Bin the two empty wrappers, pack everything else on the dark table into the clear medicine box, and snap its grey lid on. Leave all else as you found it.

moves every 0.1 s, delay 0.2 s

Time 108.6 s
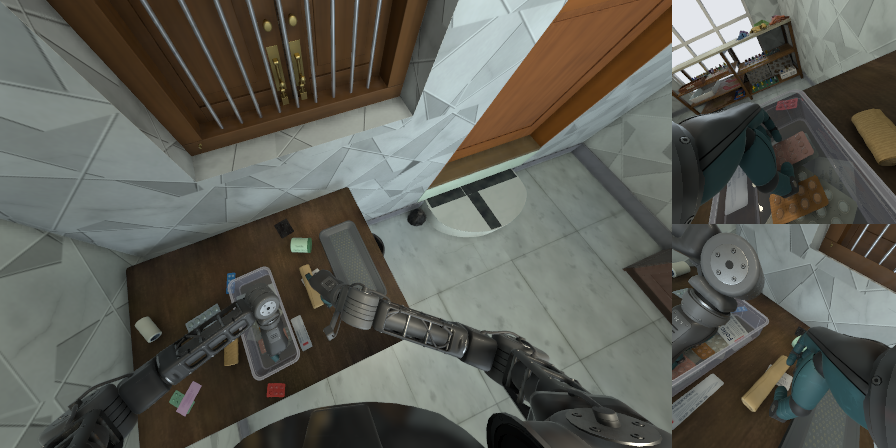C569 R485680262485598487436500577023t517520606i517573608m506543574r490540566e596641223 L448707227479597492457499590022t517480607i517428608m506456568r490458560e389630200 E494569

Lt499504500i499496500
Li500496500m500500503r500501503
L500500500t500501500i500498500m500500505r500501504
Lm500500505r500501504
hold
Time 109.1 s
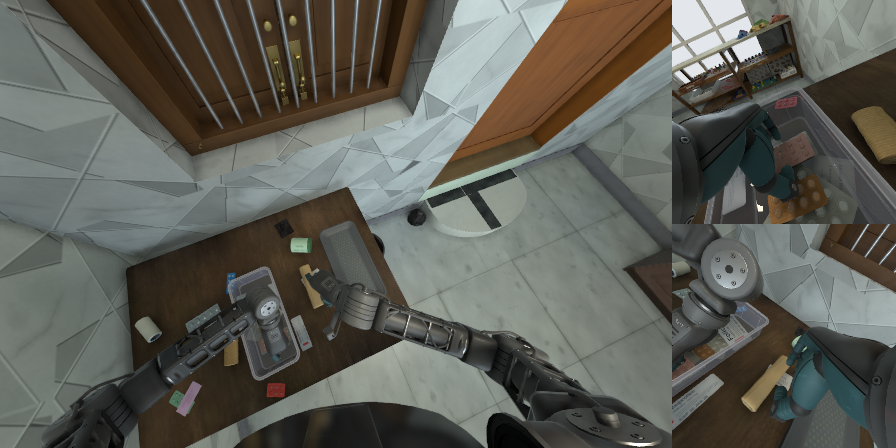C569 R485680262485598487436500577023t517520606i517573608m506543574r490540566e596641223 L448707227479597492457499590028t516484607i516423608m506457571r490459563e389630200 E494569

Lm500500502r500500502
L500495500
L500485500
L500475501
L498468503
L495470511t499506508i498491512
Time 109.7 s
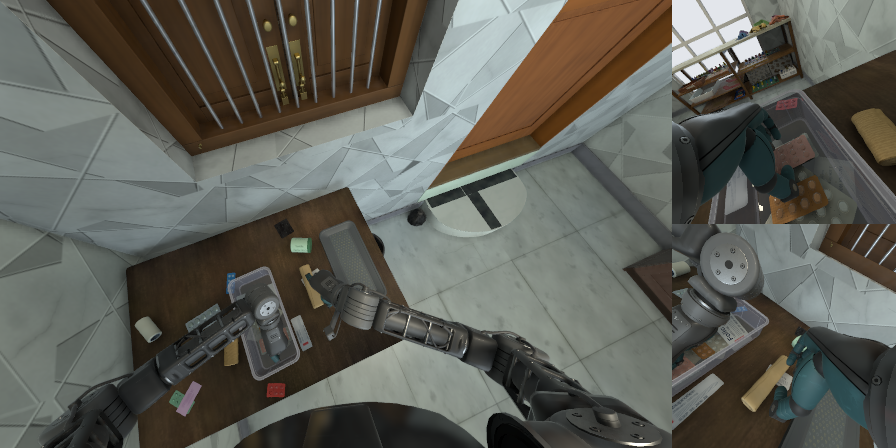C569 R485680262485598487436500577023t517520606i517573608m506543574r490540566e596641223 L448704227479597492457499590028t516483607i516423608m506457574r490459566e387629200 E494569

L491478521t500512515i499483518
L488488530t499516515
L486494534499500501500t500511509i500492505e499497522
L485496534t501506503e498495525
L484496535499500501500t500503501i500499500e498494525
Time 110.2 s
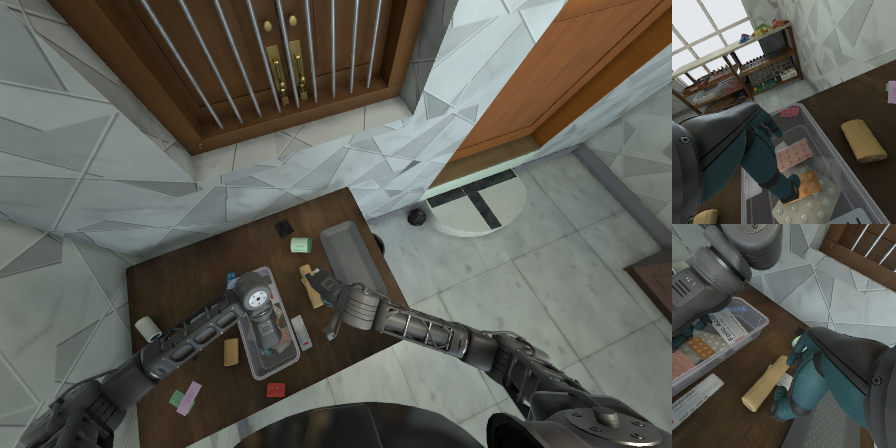C569 R485680262485598487436500577023t517520606i517573608m506543574r490540566e596641223 L444693236479597492458499591051t515498623i515406625m506457574r490459566e385626206 E494569

L484496534e498492526
L485496534e498491526
L486496532499500501500e498489526
L488497528e500491522
L491498520
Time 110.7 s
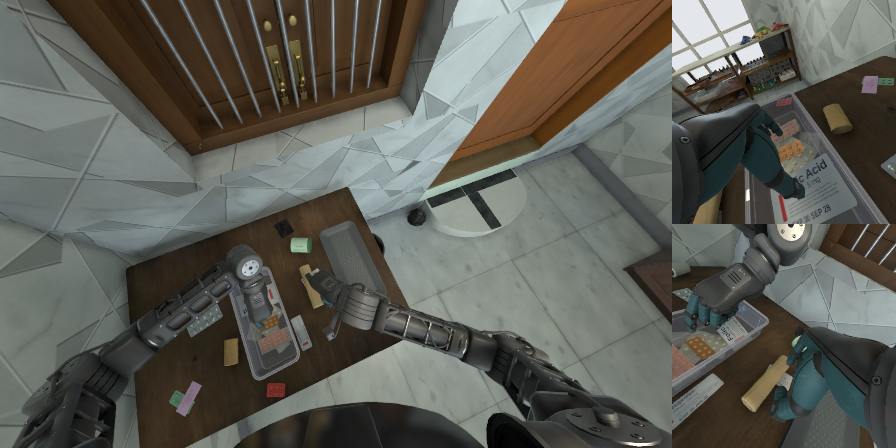C569 R485680262485598487436500577023t517520606i517573608m506543574r490540566e596641223 L435690254478597490457500591057t515502625i515405626m506457574r490459566e384622219 E494569

hold
hold
hold
hold
L500507500500501500500
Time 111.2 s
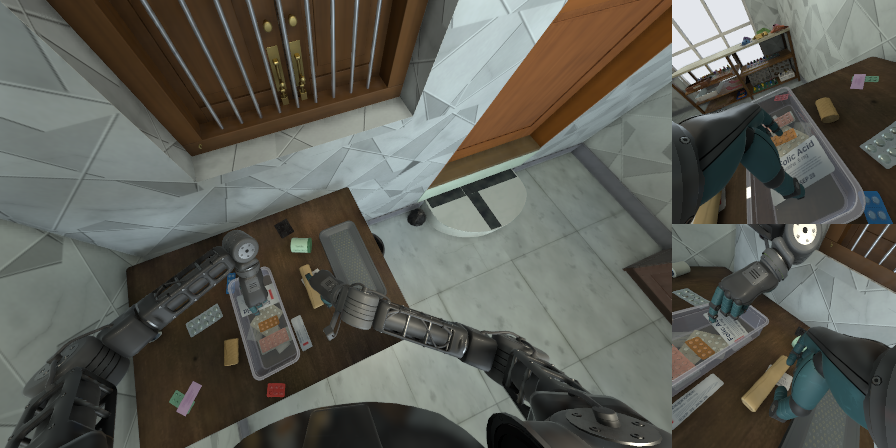C569 R485681262485598487436500577023t517520606i517573608m506543574r490540566e596641223 L433690259477597489458500591057t515502625i515404626m506457574r490459566e384621222 E494569

L500514499
L501518498
L501518498
L501517499
L500515500
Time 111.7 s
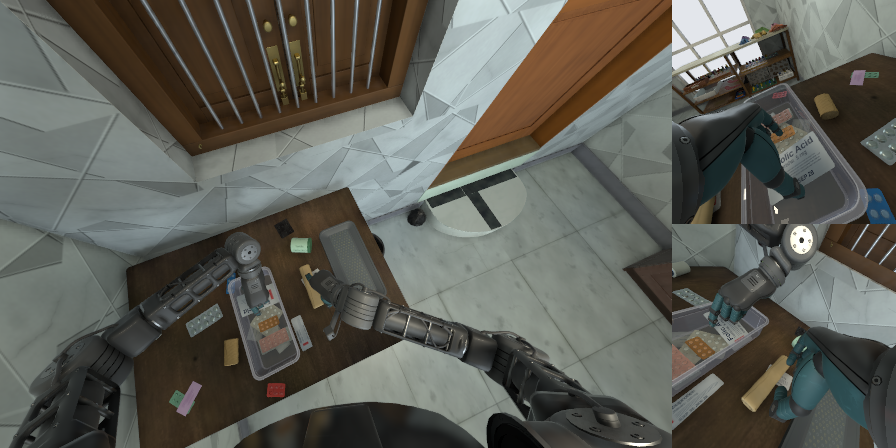C569 R485681262485598487436500577023t517520606i517573608m506543574r490540566e596641223 L433695259477597489458500591057t515502625i515404626m506457574r490459566e386623223 E494569

L500514500
L500512500
L500508499
hold
hold
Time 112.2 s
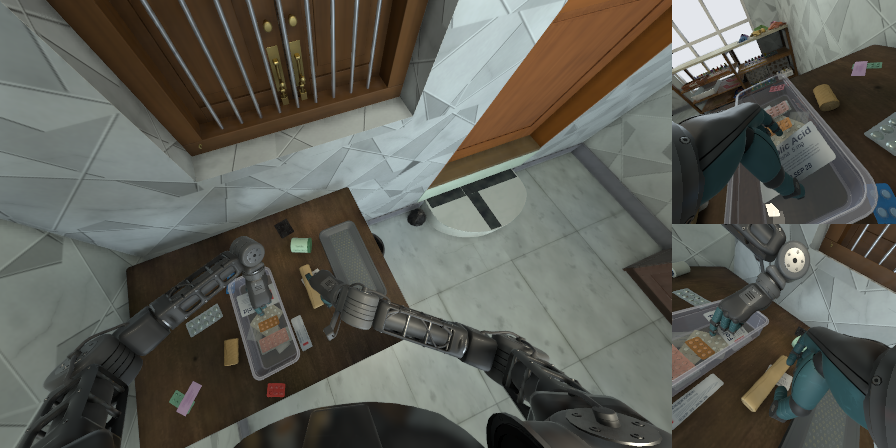C569 R485681262485598487436500577023t517520606i517573608m506543574r490540566e596641223 L434702259477597489458500591057t515502625i515404626m506457574r490459566e388625223 E494569

Lt500495500i500505500
Lt500491496i500511491
Lt500490491i500511490
Lt500489484i500508486
Lt500493488i500503492
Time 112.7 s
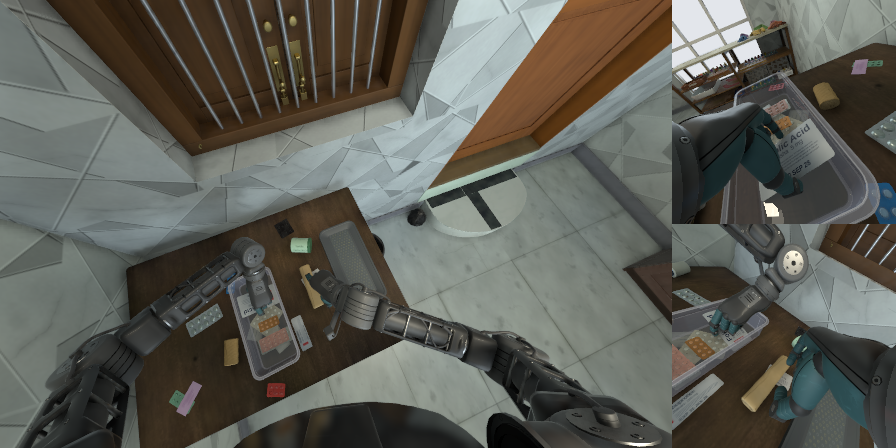C569 R485681262485598487436500577023t517520606i517573608m506543574r490540566e596641223 L433703259477597490458500591041t515493621i515416619m506457574r490459566e388625223 E494569

Li501502496
Lt500497499i501503499m500500499r500500499
Lt500500499i500501500m499500500r500501500
Lt500500499i500500498m500500501
Lm500500501r500500501
hold
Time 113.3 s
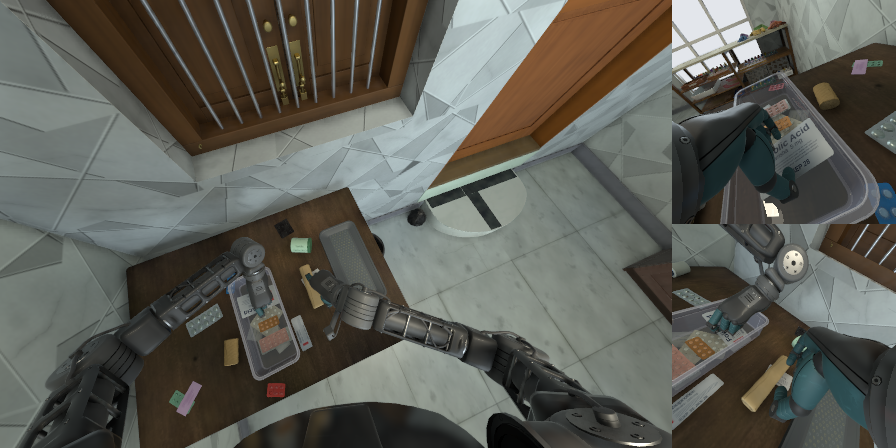C569 R485681262485598487436500577023t517520606i517573608m506543574r490540566e596641223 L433703259477597490458500591032t516486608i516421609m506457575r490460566e388625223 E494569

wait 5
L500498501t500504508i499492513
L500497501t500512515i499484517
Lt500515514
L500499500500499500500t502511507i501493503
Lt501505502
Lt500502500
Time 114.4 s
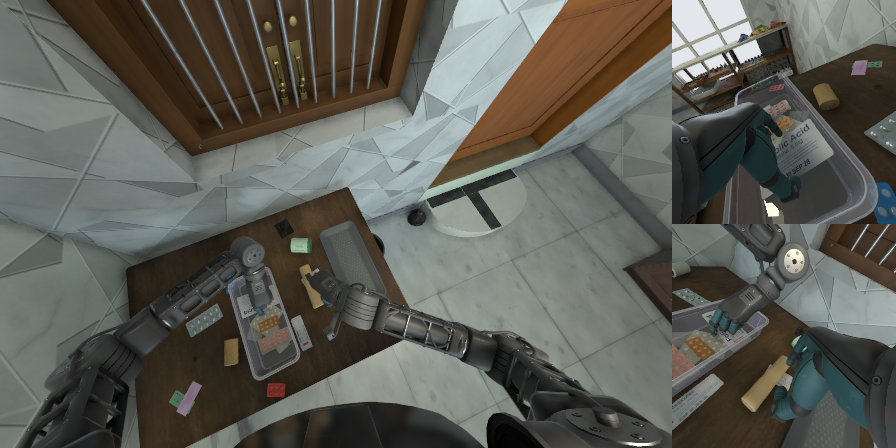C569 R485681262485598487436500577023t517520606i517573608m506543574r490540566e596641223 L433702259477597489458500591055t516501624i515404625m506457575r490460567e388624223 E494569

Lt498501500
hold
hold
hold
L500503499
L500507499
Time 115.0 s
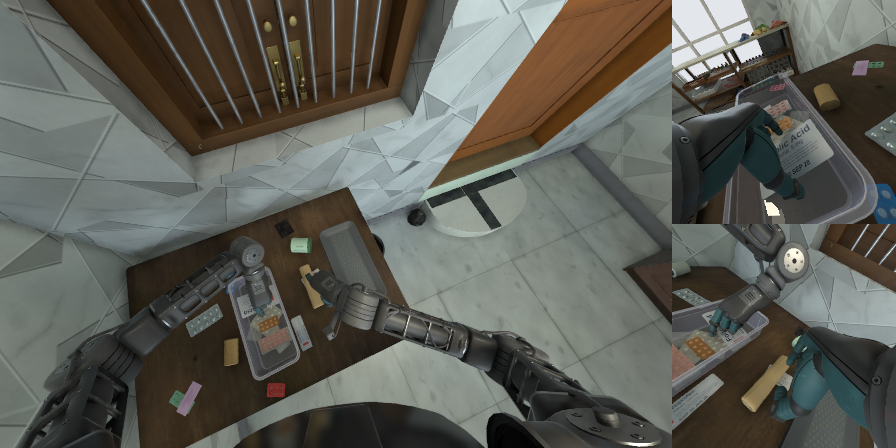C569 R485681262485598487436500577023t517520606i517573608m506543574r490540566e596641223 L433702259477597489458500591057t515503624i515403625m506457575r490460567e388624223 E494569

L500507499
L500505499
hold
hold
hold
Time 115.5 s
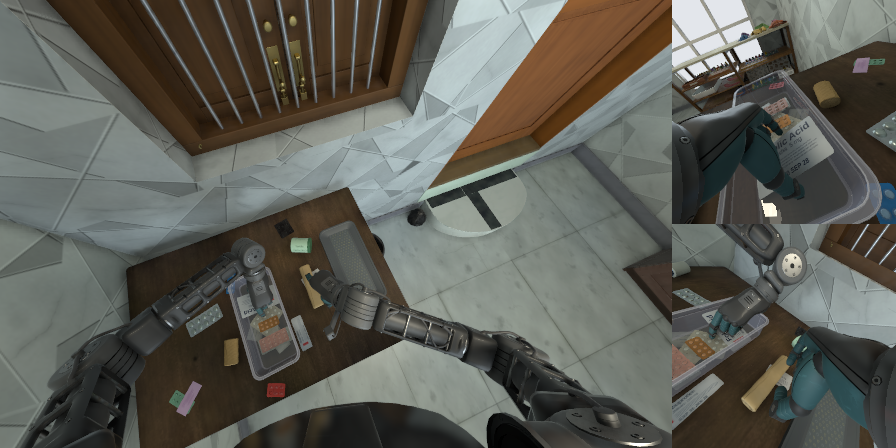C569 R485681262485598487436500577023t517520606i517573608m506543574r490540566e596641223 L433704259477597489458500591057t515503624i515403625m506457575r490460567e389625223 E494569

Lt500493499i499511495
Lt501489492i500514489
Lt500488487i501514483
Lt501488488i500505495
Lt500496498i500503499m500500498r500500498
Lt500497495i500501497m500500499r500500499
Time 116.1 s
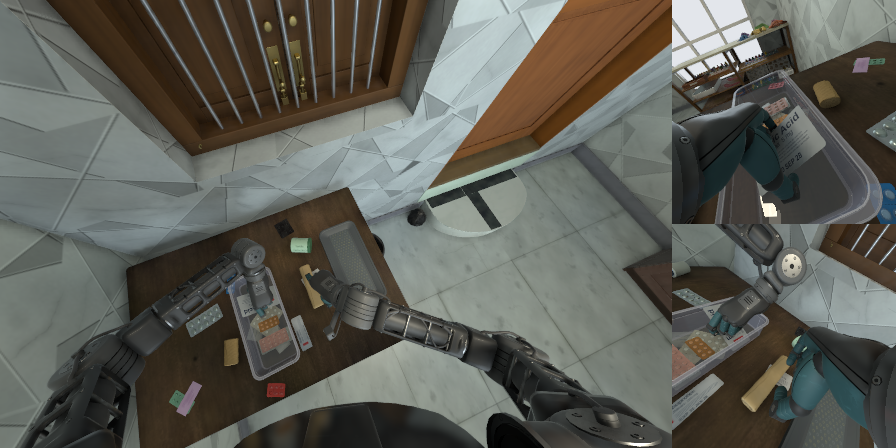C569 R485681262485598487436500577023t517520606i517573608m506543574r490540566e596641223 L433704259477597489458500591034t516488613i516420611m506457575r490460567e389625223 E494569

Lt499498497i500501498
Li500501500m500500498r500500498
Lt500498499i500501501m500500497r500500497
Lm500500497
Lm500500497r500500497
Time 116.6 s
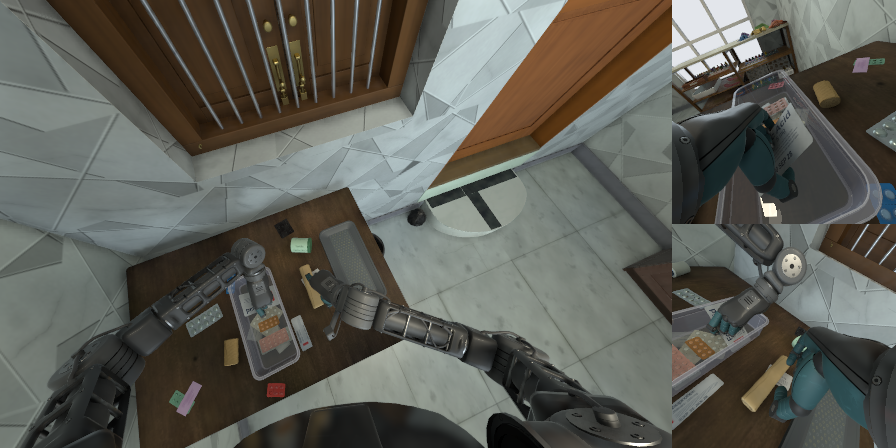C569 R485681262485598487436500577023t517520606i517573608m506543574r490540566e596641223 L433704259477597489458500591029t515484609i515422611m506457571r490460563e389625223 E494569

Lm500500497r500499498
hold
Lr500499499
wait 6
L498500499500496500500
L497500498500491500500
L496500498500487500500
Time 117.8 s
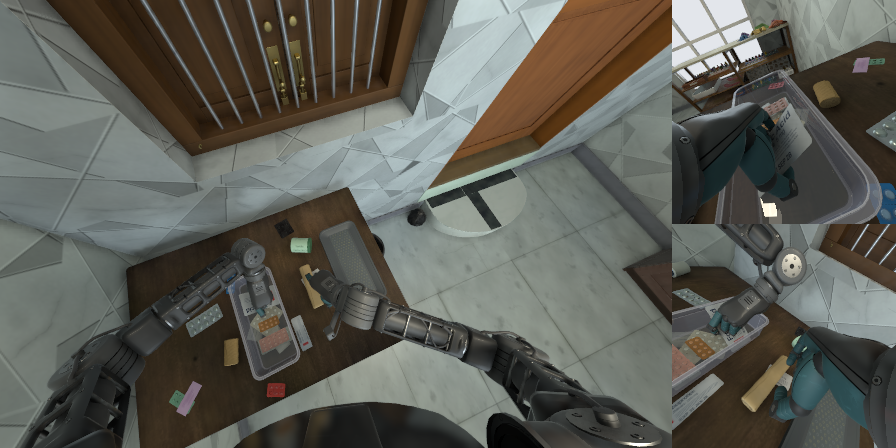C569 R485681262485598487436500577023t517520606i517573608m506543574r490540566e596641223 L433704259478597489457500590028t516483609i516422611m506457568r490458560e388625222 E494569

L497499498500485500500
L497500497500483500500
L496500497500482500500
L496500497500480500500
L498500498500479500500
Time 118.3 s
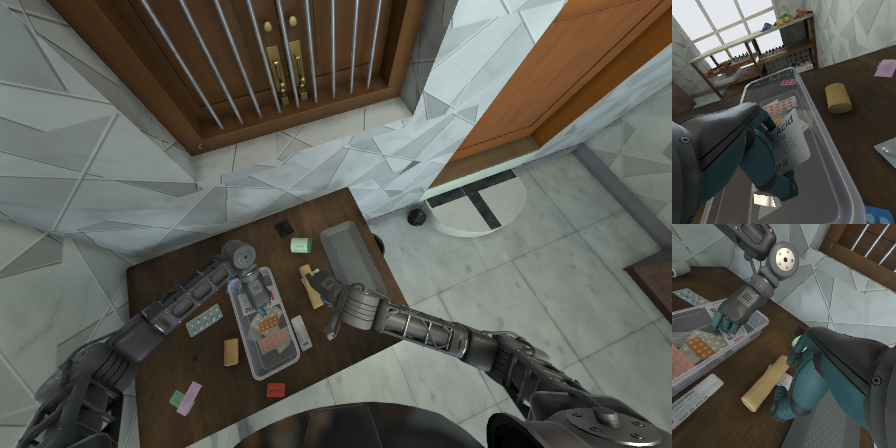C569 R485681262485598487436500577023t517520606i517573608m506543574r490540566e596641223 L432704257481597484437500577028t516483609i516422611m506457568r490458560e385624217 E494569

L499500497500478500500
L499500498500478500500
L500500498501477500500
L502500499501477500500
L504500497500477500500
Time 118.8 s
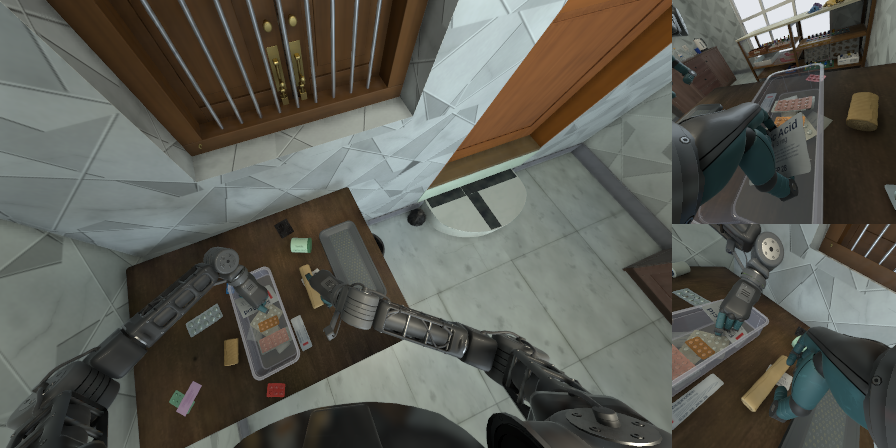C569 R485681262485598487436500577023t517520606i517573608m506543574r490540566e596641223 L431704256488597478413500549028t516483609i516422611m506457568r490458560e381621209 E494569

L505500496500477500500
L506500495500477500500
L507500494500477500500
L507500495500478500500
L506500495500479500500
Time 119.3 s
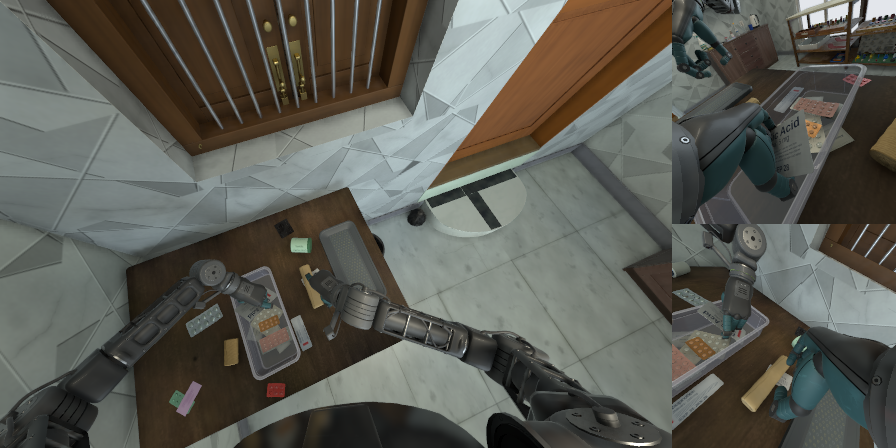C569 R485681262484598487436500577023t517520606i517573608m506543574r490540566e596641223 L434704254497597475401500511028t516483609i516422611m506457568r490458560e377618200 E494569

L505500495501480500500
L504500495500481500500
L503500495500482500500
L503500496500484500500
L502500496501486500500
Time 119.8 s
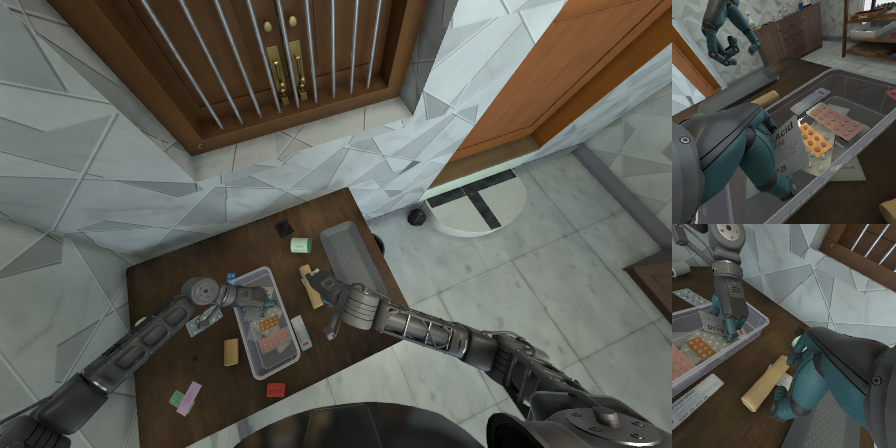C569 R485681262485598487436500577023t517520606i517573608m506543574r490540566e596641223 L437704251507597475404500473028t516483609i516422611m506457568r490458560e374613192 E494569

L502500497501488500500
L501501498
L501500499500497500500
hold
hold
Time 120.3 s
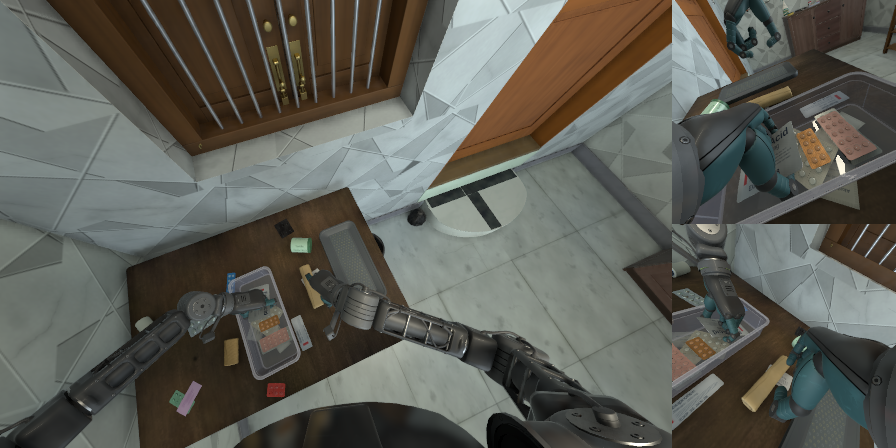C569 R485681262485598487436500577023t517520606i517573608m506543574r490540566e596641223 L438704250510597478410500457028t516483609i516422611m506457568r490458560e372610188 E494569

hold
hold
hold
L500501500
hold
hold
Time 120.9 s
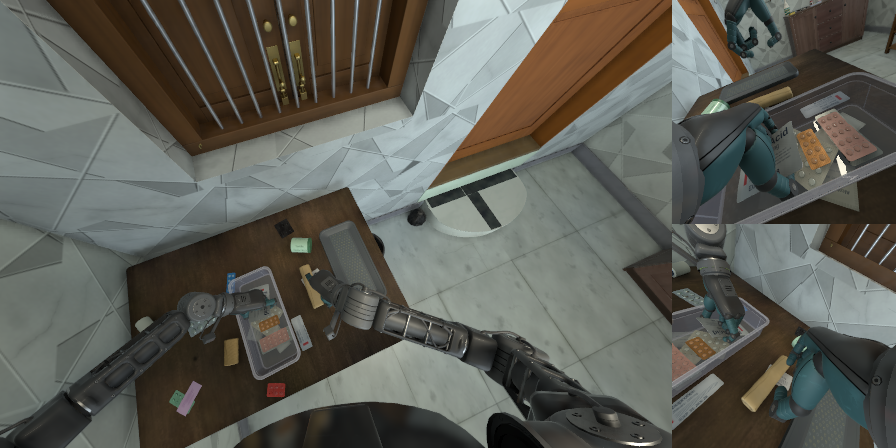C569 R485681262485598487436500577023t517520606i517573608m506543574r490540566e596641223 L438704250511597478410500457028t516483609i516422611m506457568r490458560e372610188 E494569

hold
L501500499t500501502i500499502
Lt502507510i499493509m500500503r500501502
L502500498t500515514i499485513m500500505r500501505
L501500498t500517512i500487511m500500506r500501505
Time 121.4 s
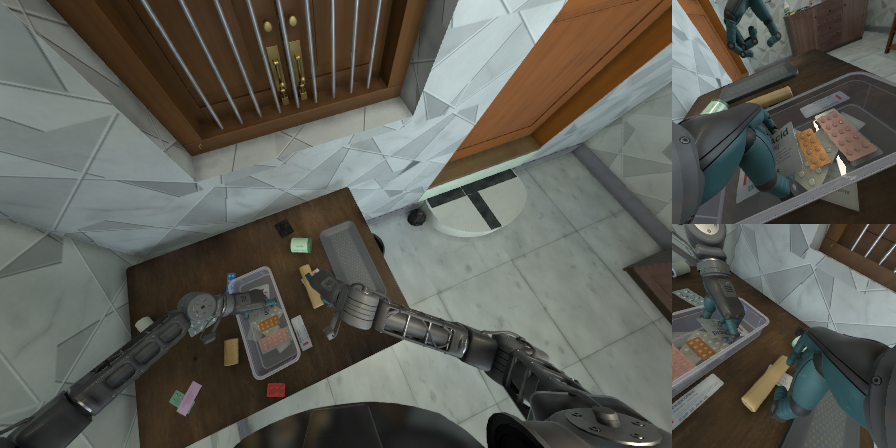C569 R485681262485598487436500577023t517520606i517573608m506543574r490540566e596641223 L438704250511597478410500457032t516485613i515419615m506457569r490459561e372610188 E494569

L501500498t500511505i501490504
L501501499t500506501i501496501r500500502
L502501499t499502500i500498500
L502500499
L501500498
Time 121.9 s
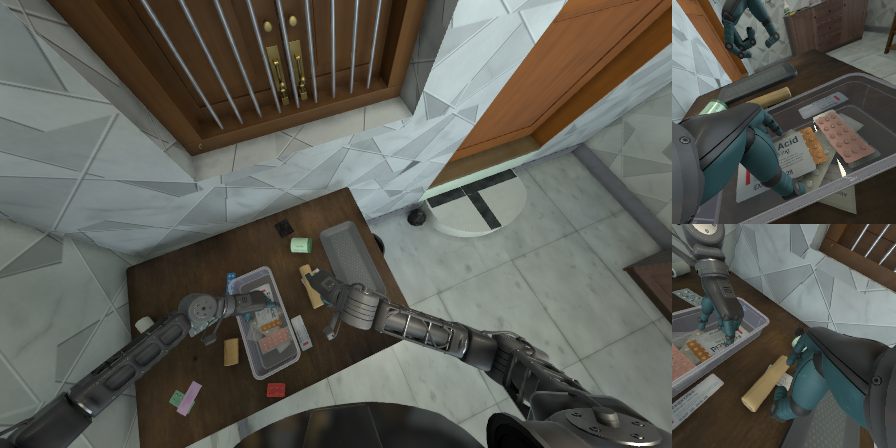C569 R485681262485598487436500577023t517520606i517573608m506543574r490540566e596641223 L439705249511597478410500457057t516503624i515403625m506457574r490460566e372610188 E494569

L501500498
hold
L501500499
hold
hold
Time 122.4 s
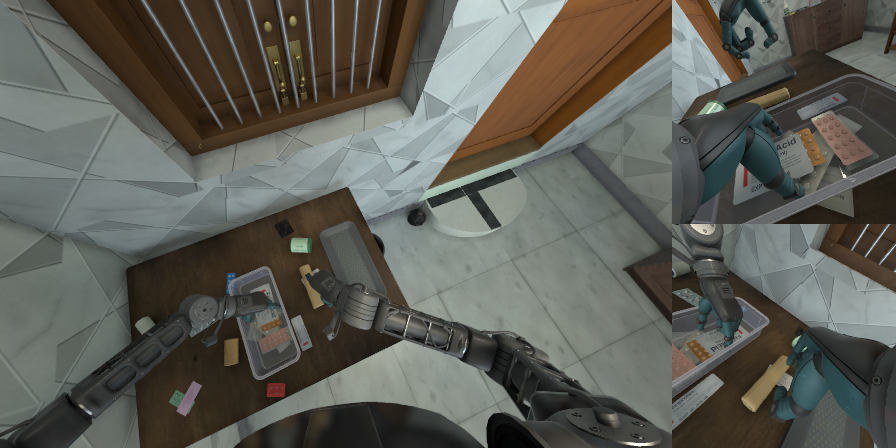C569 R485681262485598487436500577023t517520606i517573608m506543574r490540566e596641223 L440705248511597478410500457058t515503624i515403625m506457574r490460566e372610187 E494569

hold
L501490500
L501479500
L500464501
L500457503500499500500
L502464513500493500500
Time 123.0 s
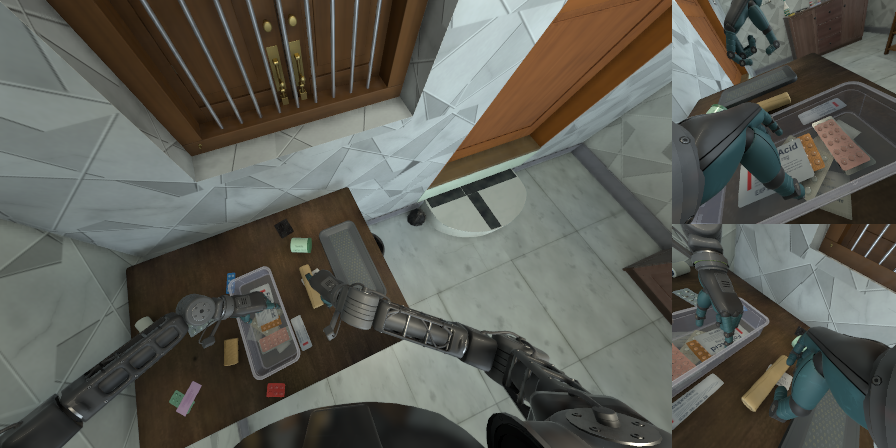C569 R485681262485598487436500577023t517520606i517573608m506543574r490540566e596641223 L440697248510597478410500457058t515503624i515403625m506457574r490460566e369604188 E494569

L504478525500486500500
L508490541501477501500
L511496550501472501500
L511500555501469501500
L511501555501468501500
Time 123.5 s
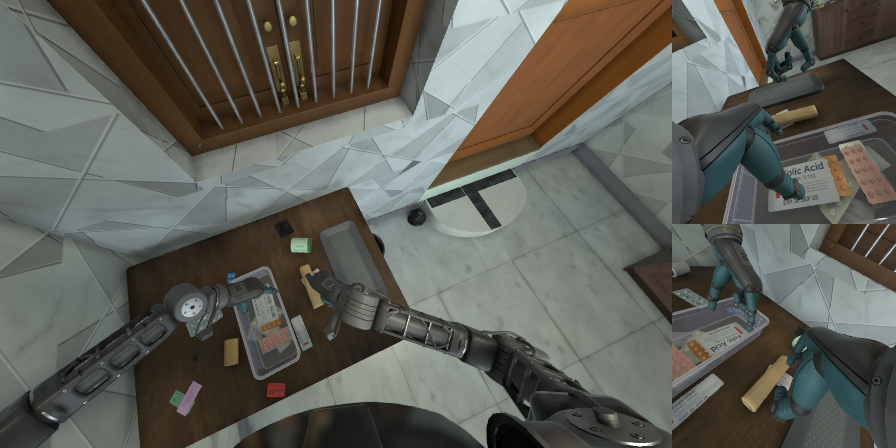C569 R485681262485598487436500577023t517520606i517573608m506543574r490540566e596641223 L443686263515597482425499434058t515503624i515403625m506457574r490460566e369604190 E494569

L511501555502468502500
L511500553502470502500
L508500543501475502500
L506500530501482501500
L502501515501490501500
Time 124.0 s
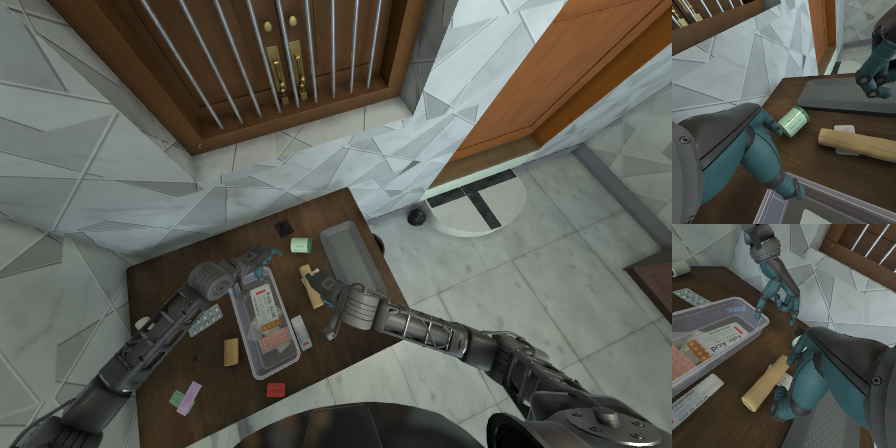C569 R485681262485598487436500577023t517520606i517573608m506543574r490540566e596641223 L448686289520598493467500406058t515503624i515403625m506457574r490460566e385626192 E494569

hold
hold
hold
L501500500
B500499502
B500498509
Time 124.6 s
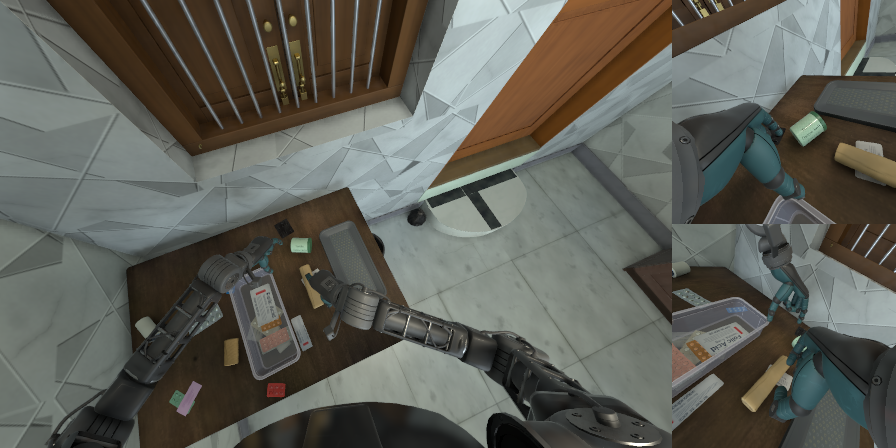C569 R485681262485598487436500577023t517520606i517573608m506543574r490540566e596641223 L448686293520598495476500403058t515503624i515403625m506457574r490460566e389630193 E494569

B501497520
B501496532
B501495543
B502493553
B502491562
